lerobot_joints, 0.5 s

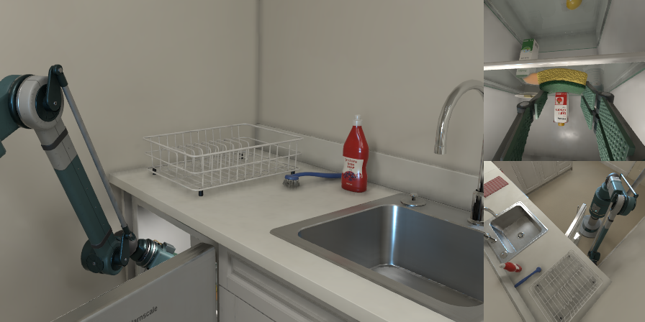R joints -33 70 153 -47 53 60, 1041 451 565, 82 -15 -55, 17 98 -1, 73. Torso joints 72. Camera 127 -1011 1406, 58 78 -25, 80 -60 0
{"j1.pos": -33.1, "j2.pos": 70.5, "j3.pos": 152.8, "j4.pos": -46.7, "j5.pos": 52.5, "j6.pos": 59.6, "grip.pos": 44, "t1.pos": 71.6}

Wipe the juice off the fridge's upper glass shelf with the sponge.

{"j1.pos": -32.9, "j2.pos": 71.7, "j3.pos": 153.2, "j4.pos": -46.2, "j5.pos": 52.0, "j6.pos": 59.4, "grip.pos": 44, "t1.pos": 71.7}
